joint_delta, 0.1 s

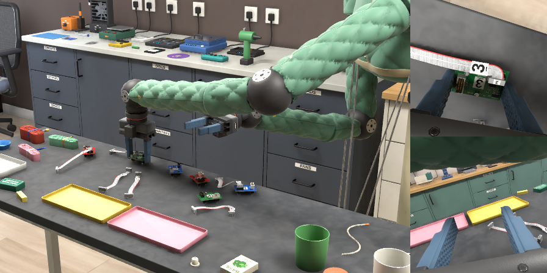R joints -4 -5 -23 110 -163 19 -22, 705 98 960, 88 48 0, 48 -88 0, 56. L joints 61 13 -80 67 62 -81 -78, 865 -49 825, -1 -1 -100, -75 66 0, 59. Torso joints 836. Camera 942 1724 1521, -15 -93 -34, -99 16 0

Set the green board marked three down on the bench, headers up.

L497501499501498502500490
